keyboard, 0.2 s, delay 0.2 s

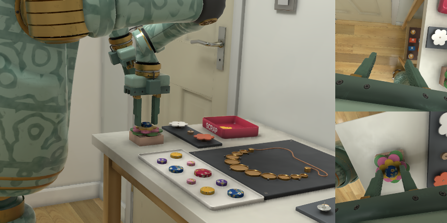R -44 328 1302, 0 100 0, 87 0 49, 38. L -93 271 1530, 27 95 17, 33 7 -94, 65. Base. Camera 386, 1 23 97, 100 -4 0

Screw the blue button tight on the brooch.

R> f1 w1 q22
